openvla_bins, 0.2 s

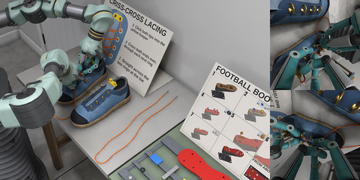R -250 -42 1337, 8 22 97, -80 60 -7, 7, tips 0 24 113, 5 1 144, -6 1 144. L -215 -83 1344, -39 82 42, -44 24 -87, 21, tips 0 -28 101, 12 -7 147, -12 -7 146. Base. Camera 1000, 0 -72 -70

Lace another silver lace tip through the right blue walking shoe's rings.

130 128 130 132 130 118 29 128 128 128 128 128 128 128 128 128 128 128 128 128 128 128 37 128 127 129 128 128 128 128 128 128 128 128 128
